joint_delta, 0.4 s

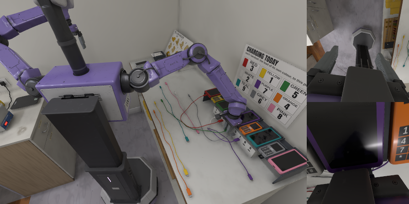R joints 125 61 -69 82 70 -52 -40, 53 -725 50, 0 0 -100, -95 -32 0, 15. L joints 156 43 60 107 97 120 -167, 387 173 488, 0 0 -100, 0 -100 0, 94. Torso joints 833. Base. Camera -519 -354 828, 73 7 -67, 2 -100 -9

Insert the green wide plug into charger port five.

R488515513460486489531485 L498495502498501499502500 B500500500
